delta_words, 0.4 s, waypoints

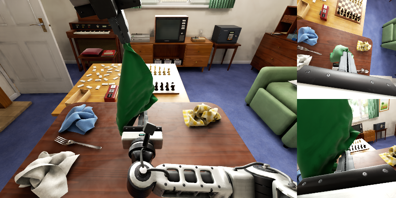R -17 325 341, 0 0 100, 100 0 0, 2. L -55 73 335, 17 85 49, 98 -17 -4, 2. Base. Head 0 37. Camera 1283, 0 60 80, 100 0 0

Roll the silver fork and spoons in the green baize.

R right 14 up 8 away 9 tipnear 5 ccw 5 tipright 1 open 1 L left 10 down 3 near 5 tipaway 2 cw 9 tipleft 5 open 3 B500500500 E500501
